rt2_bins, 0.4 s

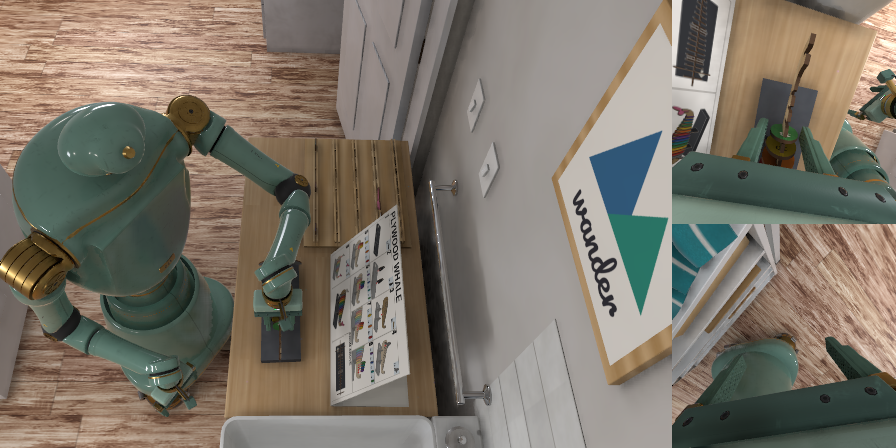R 320 -221 610, 0 0 -100, 0 -100 0, 110. L 512 6 892, 10 -13 -99, -83 -56 -1, 45. Base. Camera 842 -410 2200, -24 48 -85, 85 52 5

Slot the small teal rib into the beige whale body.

0 128 128 128 128 128 128 0 128 129 148 128 128 128 151 128 128 128
